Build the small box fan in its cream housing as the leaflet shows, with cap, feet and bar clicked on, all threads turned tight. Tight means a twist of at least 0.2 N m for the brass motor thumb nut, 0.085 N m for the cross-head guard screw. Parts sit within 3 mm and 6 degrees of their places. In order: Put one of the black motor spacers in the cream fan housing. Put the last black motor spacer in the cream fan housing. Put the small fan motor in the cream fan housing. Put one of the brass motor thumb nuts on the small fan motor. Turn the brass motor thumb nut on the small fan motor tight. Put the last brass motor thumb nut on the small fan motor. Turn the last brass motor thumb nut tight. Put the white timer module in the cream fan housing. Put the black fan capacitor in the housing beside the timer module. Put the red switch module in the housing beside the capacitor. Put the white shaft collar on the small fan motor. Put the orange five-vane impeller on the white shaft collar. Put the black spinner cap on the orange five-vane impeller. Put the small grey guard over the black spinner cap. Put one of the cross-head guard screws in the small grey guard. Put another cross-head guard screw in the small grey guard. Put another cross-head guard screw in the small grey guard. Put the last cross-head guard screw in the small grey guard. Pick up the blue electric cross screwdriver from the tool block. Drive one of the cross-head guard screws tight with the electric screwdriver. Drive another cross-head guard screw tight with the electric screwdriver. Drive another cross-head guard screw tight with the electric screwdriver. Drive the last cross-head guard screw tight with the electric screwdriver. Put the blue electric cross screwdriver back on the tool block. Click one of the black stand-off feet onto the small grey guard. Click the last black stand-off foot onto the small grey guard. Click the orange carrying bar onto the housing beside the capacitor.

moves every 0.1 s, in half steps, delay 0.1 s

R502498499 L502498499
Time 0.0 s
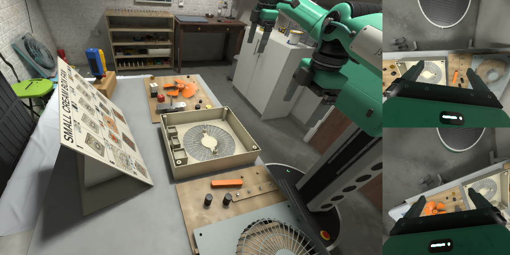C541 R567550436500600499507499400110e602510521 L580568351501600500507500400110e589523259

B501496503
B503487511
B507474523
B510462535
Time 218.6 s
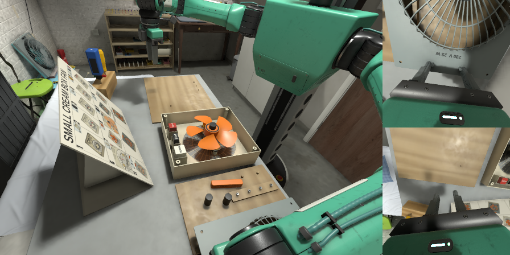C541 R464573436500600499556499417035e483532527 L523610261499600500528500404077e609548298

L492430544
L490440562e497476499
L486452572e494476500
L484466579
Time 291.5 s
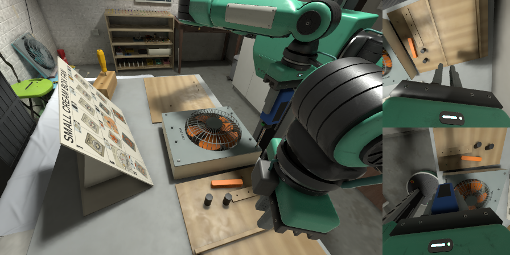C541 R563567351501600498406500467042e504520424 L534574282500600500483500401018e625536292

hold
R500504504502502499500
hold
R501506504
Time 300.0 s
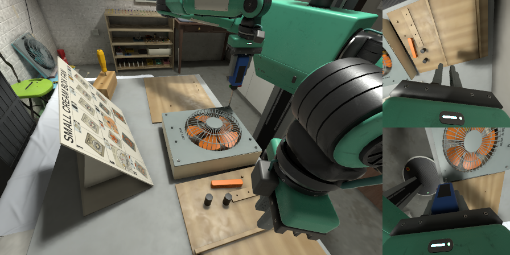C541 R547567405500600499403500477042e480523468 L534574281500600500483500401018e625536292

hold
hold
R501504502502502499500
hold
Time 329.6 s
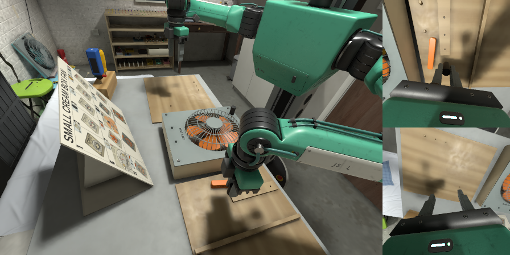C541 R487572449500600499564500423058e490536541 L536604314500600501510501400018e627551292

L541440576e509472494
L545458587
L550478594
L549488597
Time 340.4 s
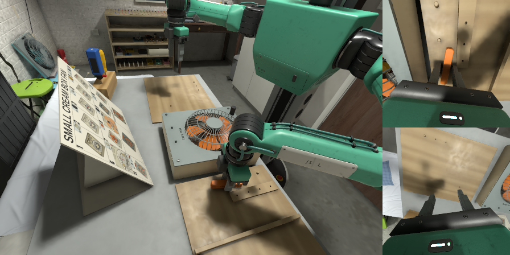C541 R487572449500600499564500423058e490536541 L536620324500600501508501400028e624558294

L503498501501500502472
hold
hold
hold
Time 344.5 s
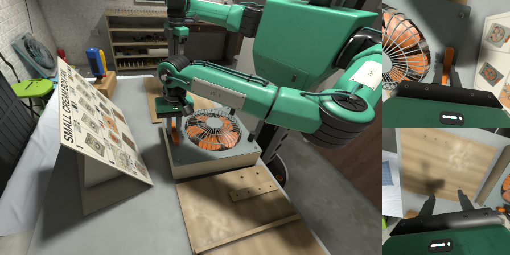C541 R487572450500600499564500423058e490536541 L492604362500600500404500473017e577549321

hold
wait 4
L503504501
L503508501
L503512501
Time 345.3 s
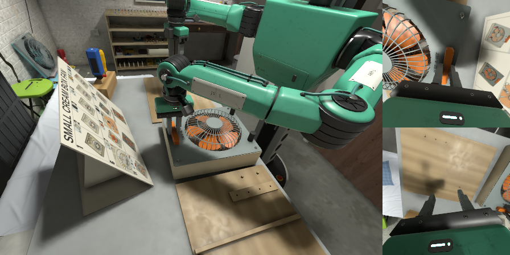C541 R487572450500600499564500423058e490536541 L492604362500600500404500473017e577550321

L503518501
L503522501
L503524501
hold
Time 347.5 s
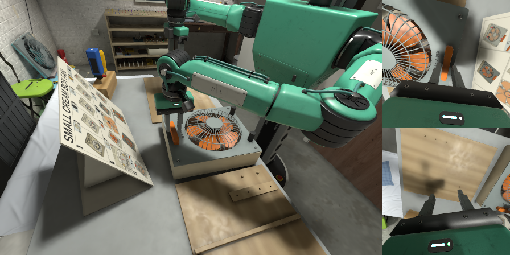C541 R487572450500600499564500423058e490536541 L492598361500600500404500471027e577546321

L528428452500470500500e529460469
L539436431500466500523e540466460
Re499500496 L547444417500466500500e551474454
L549458412500466500500
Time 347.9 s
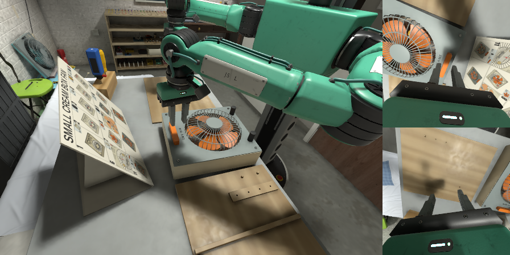C541 R487572450500600499564500423058e490535541 L498584350500600500413500451039e585539312

L550470409500466500500
L550472409500464500500
L551480407500464500500
L553484406500466500500
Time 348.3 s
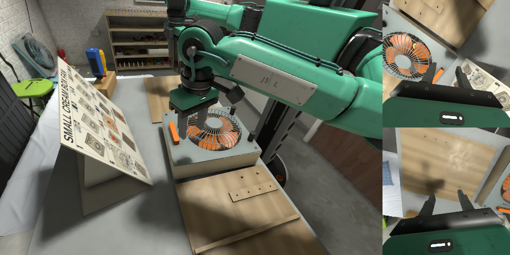C541 R487572450500600499564500423058e490536541 L508578331500600500428500431050e598538303

L552486404500466500500e558494466
L551488407500466500500e558492473
L551490407500464500500e557494475
L553492406500464500500e549498478
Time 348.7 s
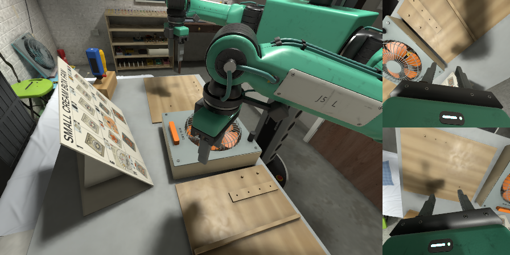C541 R487572450500600499564500423058e490536541 L518575312500600500447500415050e610537297

L552492404500466500500e546500482
L551496407500466500500e545502484
L551498411500466500500e538500487
L541496425500472500500e533496491
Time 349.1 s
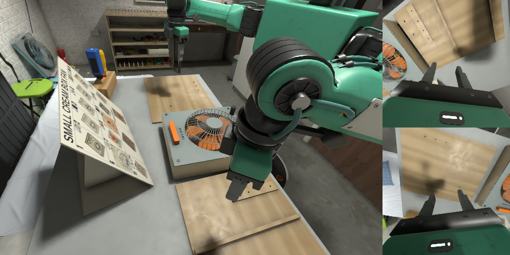C541 R487572449500600499564500423058e490536541 L528574292500600501470501405050e621537293

L531498447500480500500
L518498469500490500500
L508498488
hold
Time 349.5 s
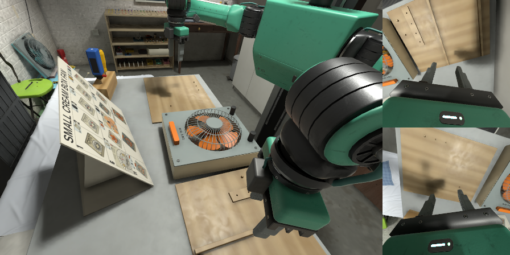C541 R487572449500600499564500423058e490536541 L533574282500600501482501402050e624536292

hold
hold
hold
hold
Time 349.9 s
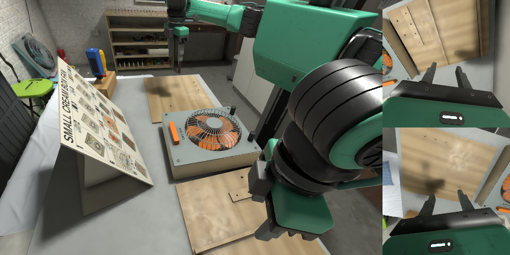C541 R487572449500600499564500423058e490536541 L533574282500600501482501402050e624536292

hold
hold
hold
hold
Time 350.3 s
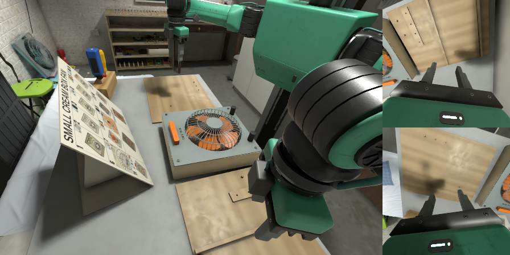C541 R487572449500600499564500423058e490536541 L533574282500600501482501402050e624536292

done
